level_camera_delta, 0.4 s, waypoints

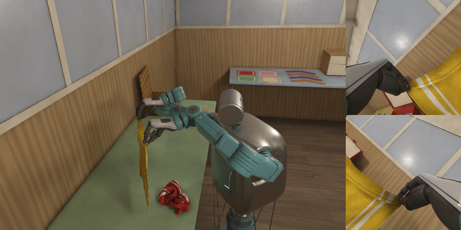R -179 554 1148, -58 80 -13, -79 -59 -17, 0, tips 15 46 122, 21 56 126, 2 51 124. L -126 546 908, -58 80 -13, 79 59 17, 0, tips 15 -39 125, 17 -52 126, 6 -45 63. Base. Camera 1040, -1 43 90, 100 3 0

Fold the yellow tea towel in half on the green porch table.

R530498491500503500500t505528483i498475487m502491495 L523499490500503500501t505462478i508539475m500500500
